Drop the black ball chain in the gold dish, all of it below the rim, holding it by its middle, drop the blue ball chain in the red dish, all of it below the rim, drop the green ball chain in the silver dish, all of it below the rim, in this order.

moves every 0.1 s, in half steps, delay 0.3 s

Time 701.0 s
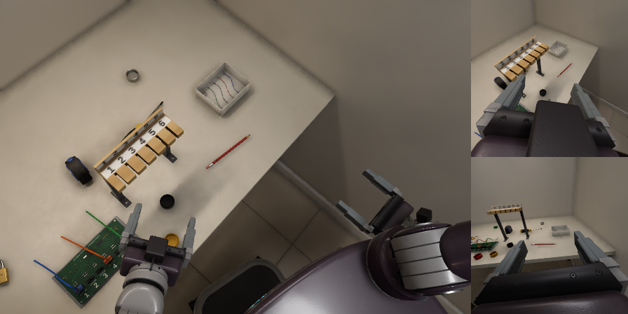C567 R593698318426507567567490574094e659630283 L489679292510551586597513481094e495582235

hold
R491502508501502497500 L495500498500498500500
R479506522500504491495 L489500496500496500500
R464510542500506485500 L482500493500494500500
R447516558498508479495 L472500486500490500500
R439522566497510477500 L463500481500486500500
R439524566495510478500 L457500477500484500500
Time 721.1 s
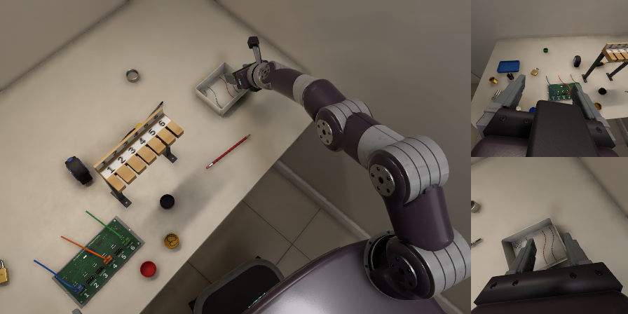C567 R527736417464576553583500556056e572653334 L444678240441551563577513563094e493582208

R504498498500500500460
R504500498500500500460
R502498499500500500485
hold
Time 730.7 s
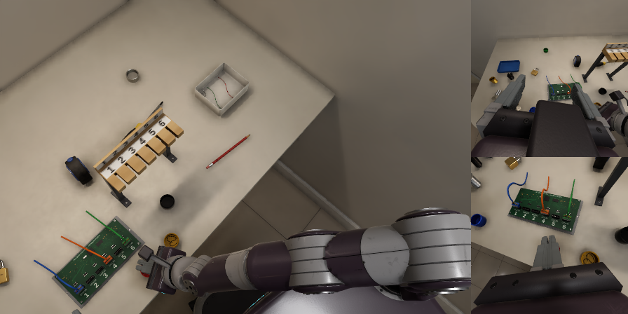C567 R471739274437577514522500598002e550639269 L444678240441551563577512563094e492581208

R503522501
R502512499
hold
R503498501
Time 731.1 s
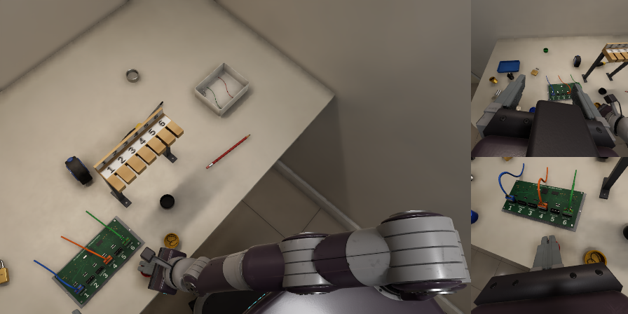C567 R471746274437577514522500598002e549645269 L444678240441551563577512563094e493582208

hold
hold
R503500501500500500510
hold
R502498499
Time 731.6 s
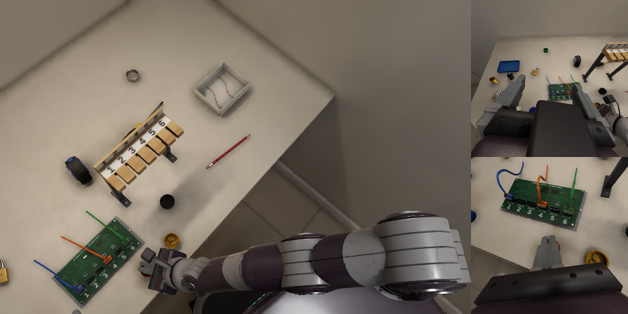C567 R471747274437577514522500598002e549647269 L444678240441551563577512563094e493582208

R503484501500504500500
R504466505500508500500
R508446514501512502500
R514430522500518500540
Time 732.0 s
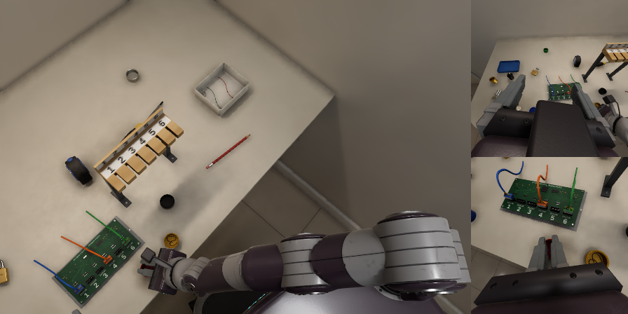C567 R471747274437577514522500598012e549647269 L444678240441551563577512563094e493582208

R526430541500522500540
R540444561500524500527
R550466576502526499500
R556486585502526499500e512470528 Le502500499
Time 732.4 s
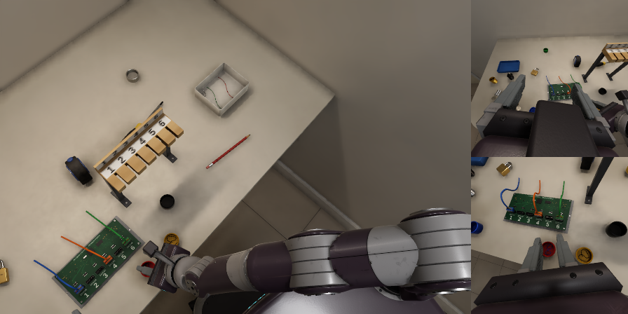C567 R473734277439576520532501595045e549636268 L444678240441551563577512562094e493582208

R558496588502524499500e507476532 Le504500498
R560498588502524499500e509480535 Le502500499
R560498589500524500500e510482537 Le502500499
R560498589500524500500
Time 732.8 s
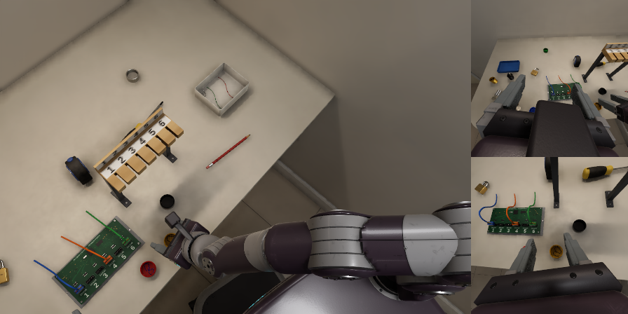C567 R484728294443576531549501587056e554626273 L444678240441550563577512562094e493582208

R560498588502524499500
R561498587502524499500
R561498587502524499500
R560498588502524499500
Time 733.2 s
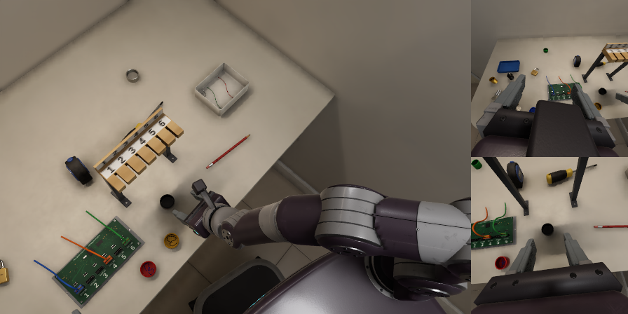C567 R497728313450576540563501578056e557623281 L444678240441550563577512562094e493582208

R562498589500522500500
R562496589500524500500
R561498587501524497500
R560498588502522499500
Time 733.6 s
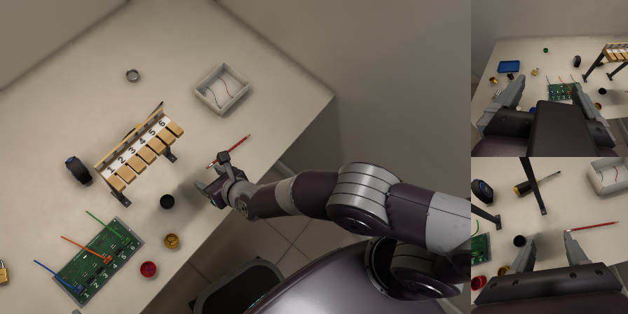C567 R510727332457576548575501566056e563622289 L444678240441551563577512562094e493582208

R557508582502522499500
R552520571502524499500
R537526551502520499500
R520528526502514499500
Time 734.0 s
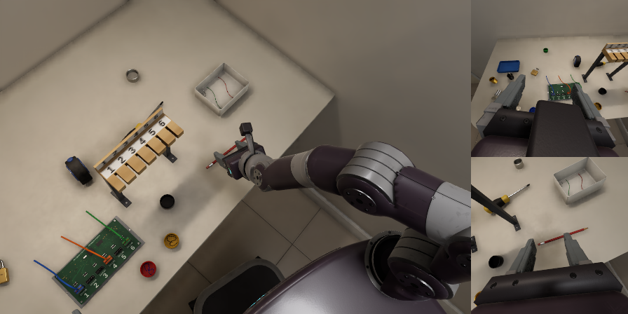C567 R522727351466577554585501553056e568622297 L444678240441551563577512562094e493582208

R508520509502508499500
R505508502500504500500
hold
hold
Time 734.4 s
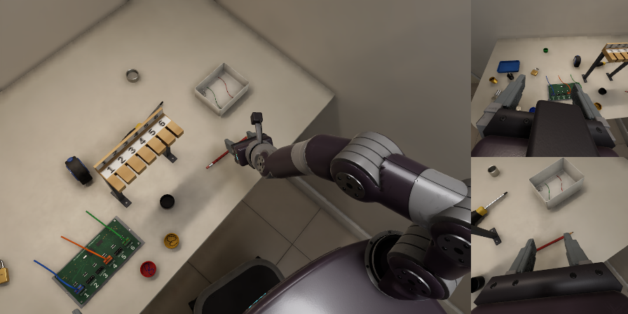C567 R529733360473577558591500542056e568628303 L444678240441551563577512563094e493582208

hold
B505499500
B516496500
B530492500
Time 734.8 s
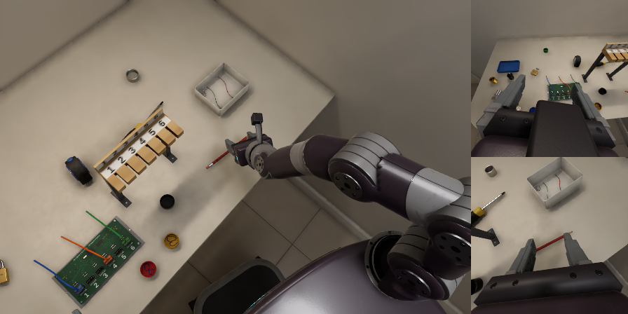C567 R529734361474577559591500541056e568628304 L444678240441551563577512563094e493582208

B542489500
B551487500
B556486500
B556486501
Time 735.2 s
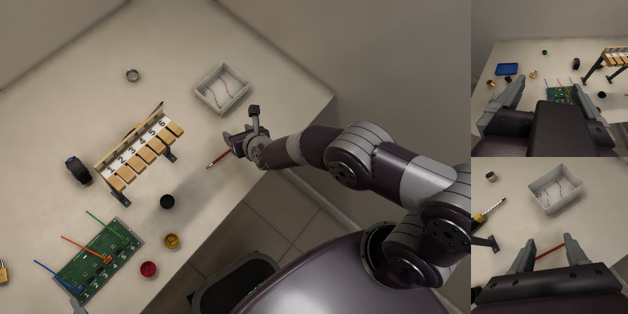C567 R526733368474576559591500541056e565629311 L442678247441550563577512563094e491582215

B551487501
B544489500
B533492500
B520495500
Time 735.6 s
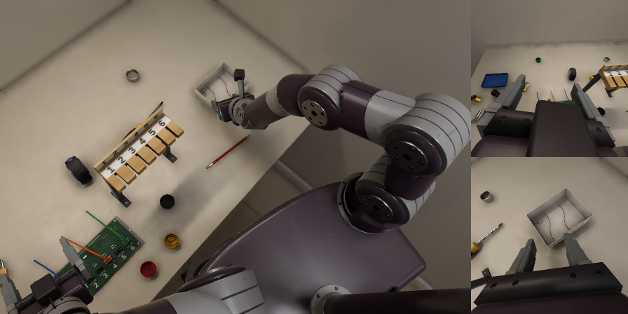C567 R517734393474577558591500541056e557628333 L432679273441551563577513563094e483582238

hold
hold
hold
hold
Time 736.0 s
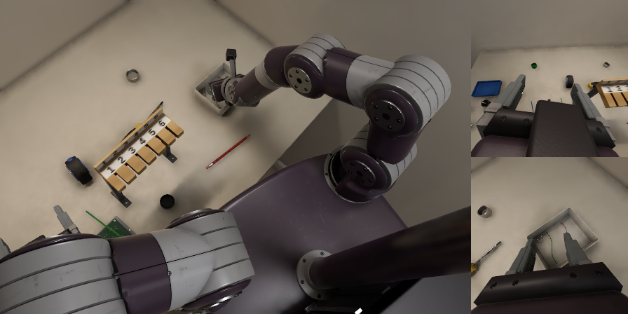C567 R513734406474577558591500541056e552628348 L428679285441551562577513563094e478582252

hold
hold
hold
hold
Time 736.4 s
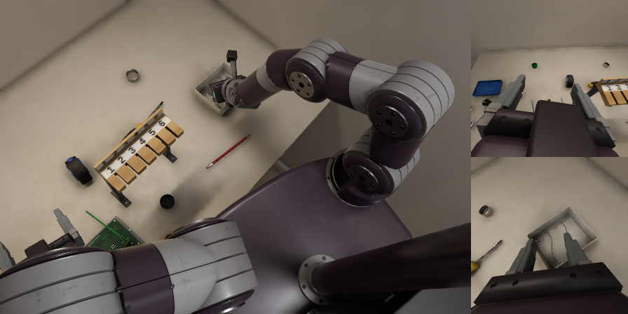C567 R513734404474577559591500541056e552628348 L428678283441550563577512563094e477582252

R504498498500500500460
R502498499500500500460
R500498500500500500473
hold
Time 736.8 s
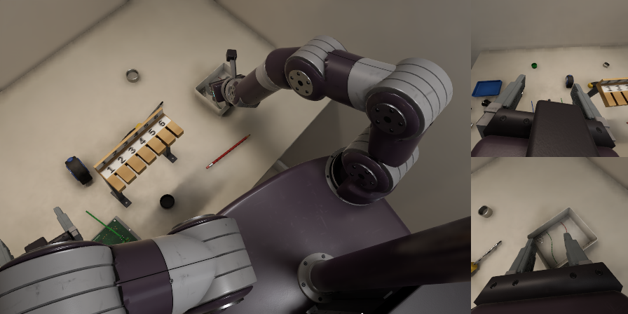C567 R513734405474577559591500541054e552628348 L428678284441551563577512563094e477582252

R502500499
R502510504
R500520511e487518516
R497534514e483526521
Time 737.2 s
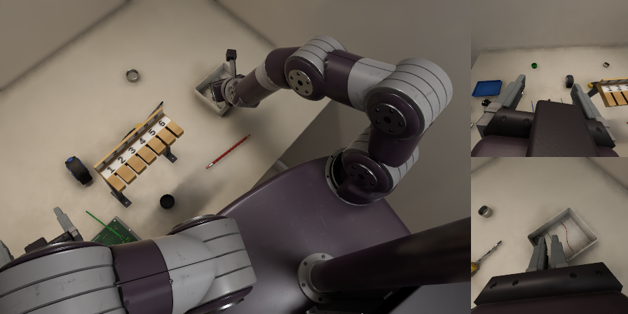C567 R513734405474577559591500541012e551628348 L428678284441551563577512563094e477582252

R497544512
R497544508
R499542503
R499536498
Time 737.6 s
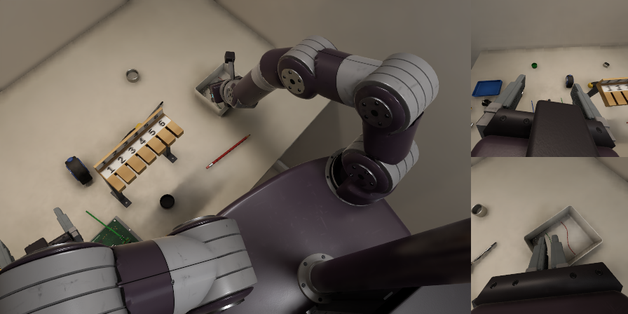C567 R512740407474577558591500541012e549632351 L428679284441551563577512563094e478582252

R499526498
R499514498
R502504499
hold
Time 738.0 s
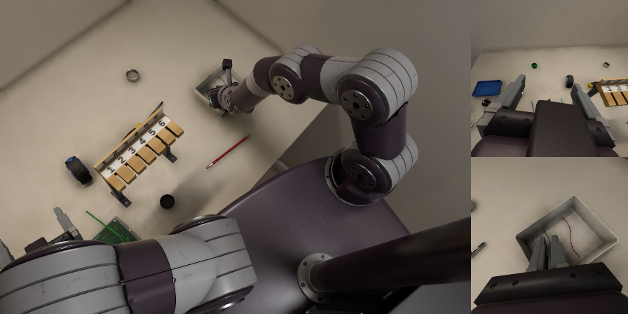C567 R511749408474577559591500541012e547641353 L428678284441551563577512563094e478582253

hold
hold
R502502499
R502506499
R500506500
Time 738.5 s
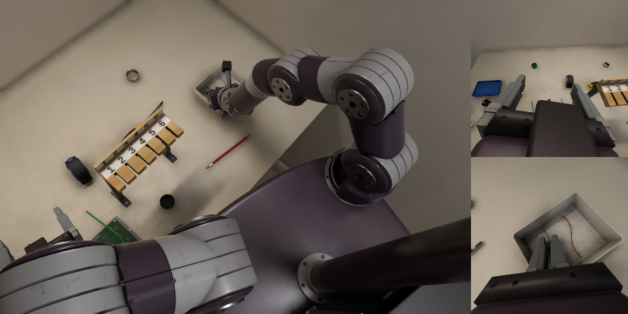C567 R511750408474577559591500541012e547643353 L428678284441551563577512563094e478582253

R502506499
R502508499
R502498499
hold
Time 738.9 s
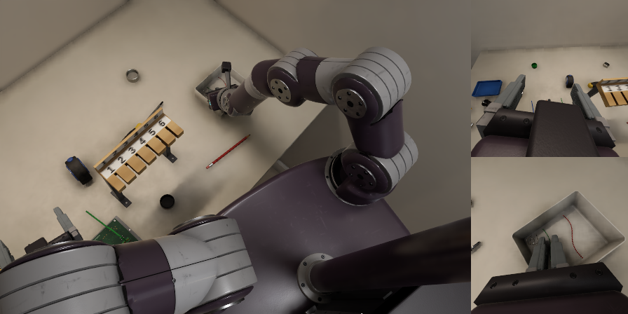C567 R511752408474577559591500541012e547644354 L428678284441551563577512563094e478582253

hold
hold
hold
hold
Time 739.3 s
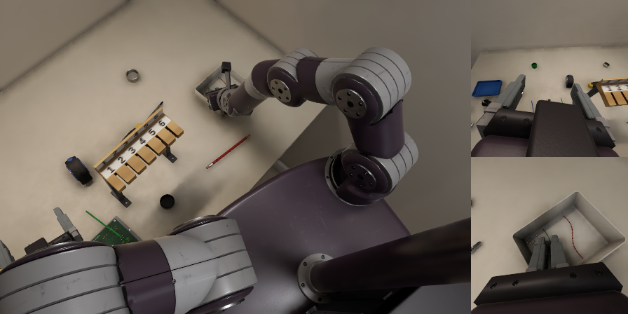C567 R511752408474577559591500541012e547644354 L428678284441551563577512563094e478582253

hold
R504500500500500500497
hold
R502500499
R502500499500500500497
hold
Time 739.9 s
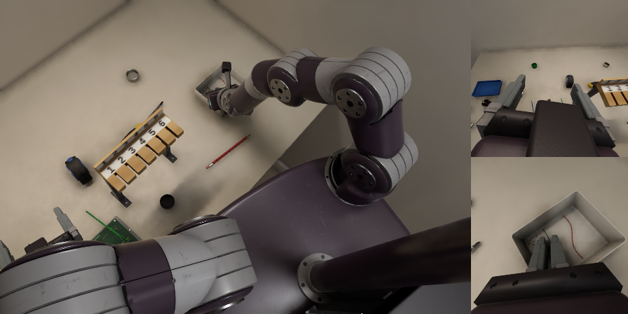C567 R511752408474577559591500541008e547644354 L428678284441551563577512563094e478582253

R502500499500500500504
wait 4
R502482499
R502466499
R500454500
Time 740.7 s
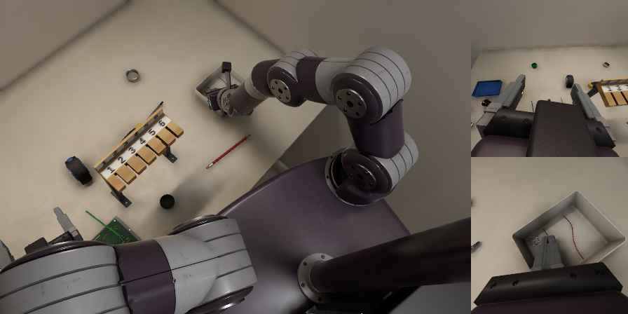C567 R511752408474577559591500541002e547644354 L428678284441551563577512563094e478582253

R500452500
R501450502
R501448502501498502500
R501440502501496502500
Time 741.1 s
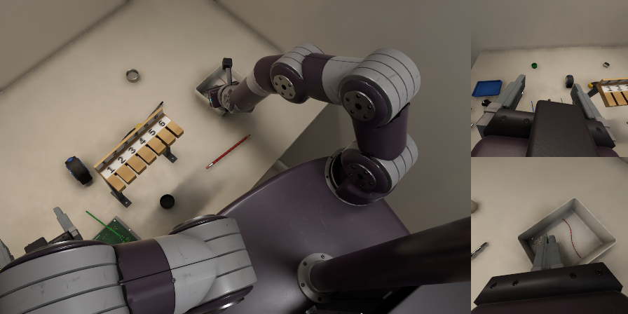C567 R511745408474577559591500541002e548639353 L428678284441551563577512563094e478582253

R496434502503494501500
R474436505506488504500
R446448510507484506500
R422468516506484504500
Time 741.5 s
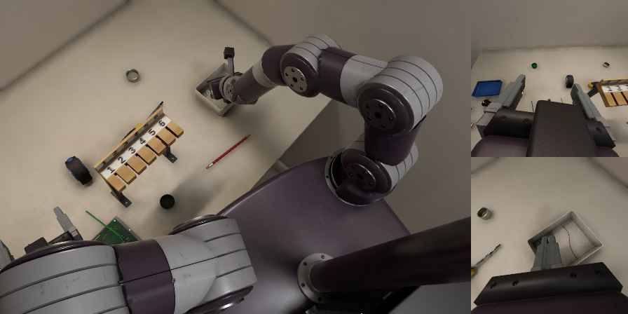C567 R511734408472576559591500542002e551629350 L428678284441551563577512563094e478582253

R408488518506484504500
R401498519505482507500
R401498519505482507500
R403498518507482506500
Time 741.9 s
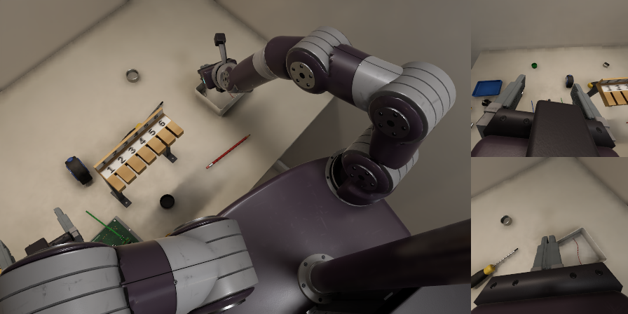C567 R501723410464573559586501551002e550624349 L429678284441550563577512563094e478582253

R403498518508482508500
R402498516508482508500
R403496518507484506500
R407500516507484506500
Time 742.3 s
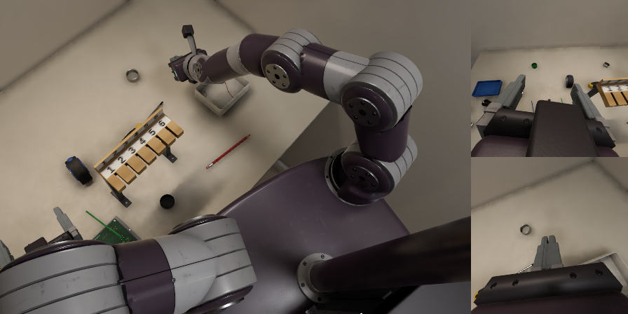C567 R479723415455569557578501562002e540631353 L428678284441551563577513563094e478582253

R412506514508484508500
R435516511505486507500
R459526507504488505500
R479530502504492505500
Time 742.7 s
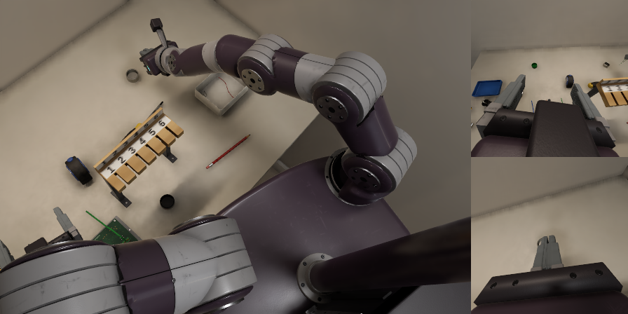C567 R457723419445564554570500571002e531641356 L428678284441551563577512563094e478582253

R493528499502494504500
R501518497
hold
hold
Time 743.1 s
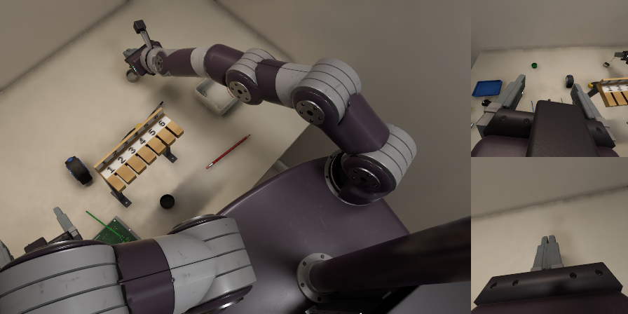C567 R446729421439561551564500577002e528654357 L428678284441551563577512563094e478582253

hold
hold
hold
hold
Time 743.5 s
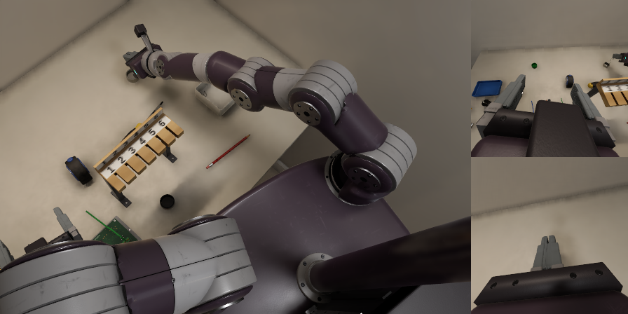C567 R446731420438561550563500578002e529658357 L428678284441551563577512563094e478582252

hold
hold
hold
hold
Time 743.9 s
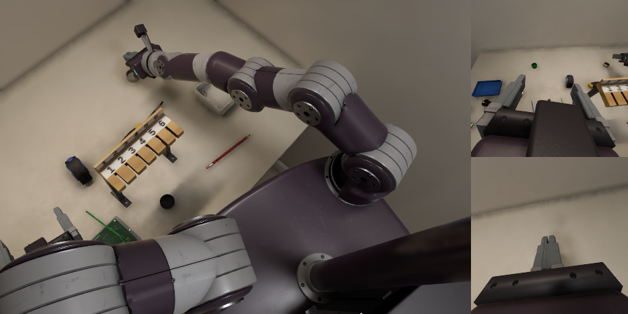C567 R446732420438561550563500578002e529659357 L428678284441551563577512563094e478582252

hold
hold
hold
hold
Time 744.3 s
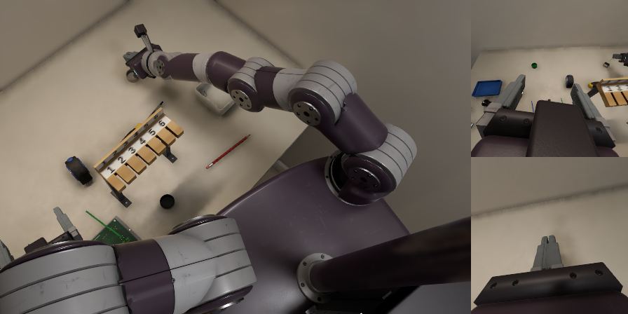C567 R446731420438561550563500578002e529659357 L428678284441551563577512563094e478582252

hold
hold
hold
hold
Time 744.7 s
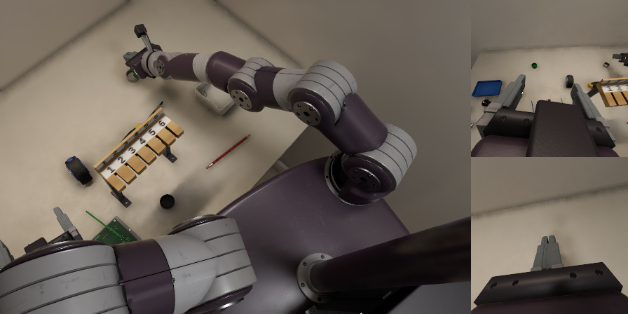C567 R446731420438561550563500578002e529659357 L428678284441551563577512563094e478582252

hold
hold
hold
hold
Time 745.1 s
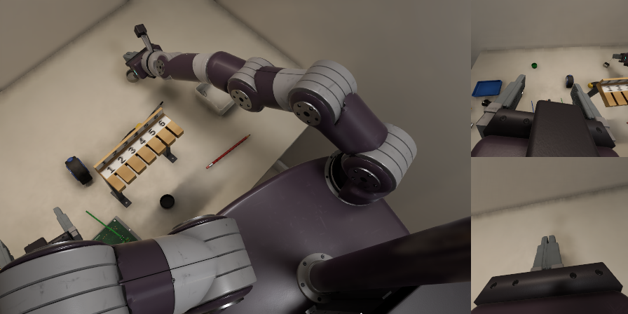C567 R446731420438561550563500578002e529659357 L428678284441551563577512563094e478582252

hold
hold
R497502499
R495506498
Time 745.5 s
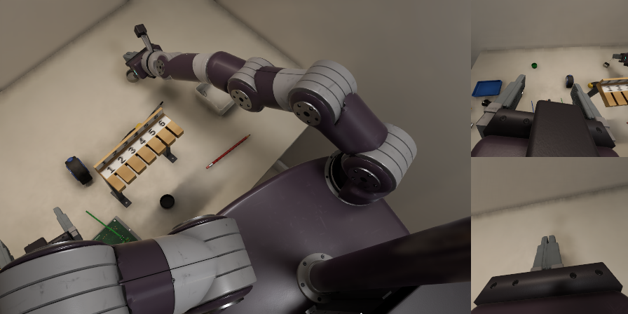C567 R446731420438561550563500578002e529659357 L428678284441551563577512563094e478582252

R498510496
R501510497
R502514499
R503518501
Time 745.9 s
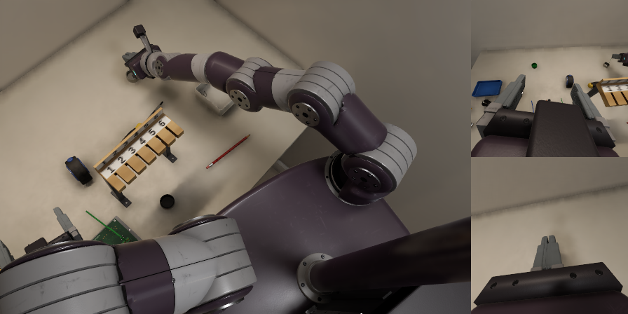C567 R445732420438561550563500578002e528659357 L428678284441551563577512563094e478582252

R504524500
R504530498
R502532499
R502532499
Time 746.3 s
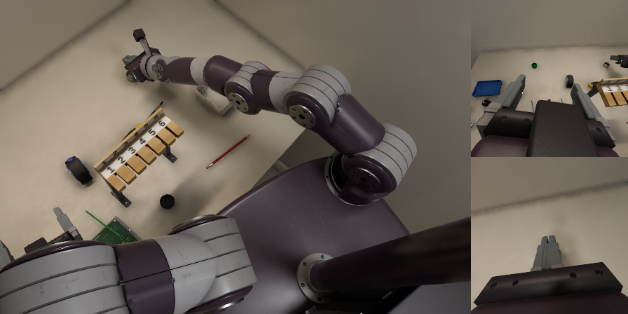C567 R445736420438561550563500578002e528663357 L428678284441551563577512563094e478582252

R504526498
R504520498
hold
hold
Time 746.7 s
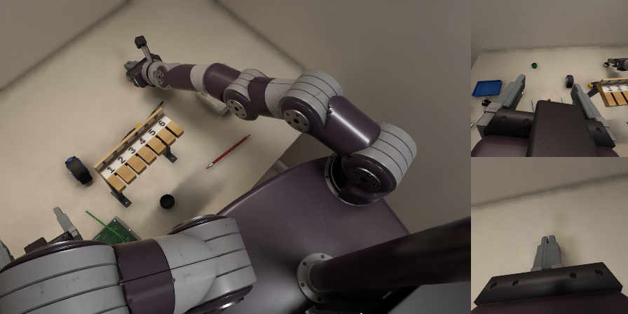C567 R445744420438561550563500578002e528670357 L428678284441551563577512563094e478582253

R502498499
hold
hold
hold
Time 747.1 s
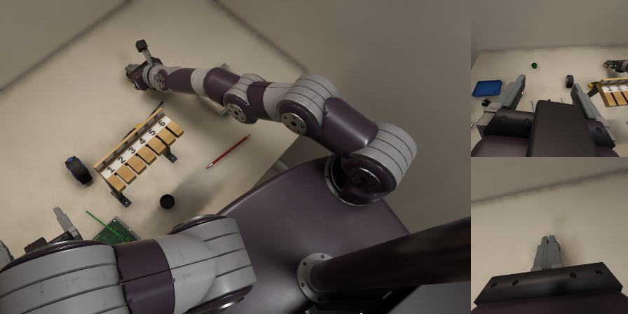C567 R445746420438561550563500578002e528673357 L428678284441551563577512563094e478582252

hold
R504498498
hold
R504496498
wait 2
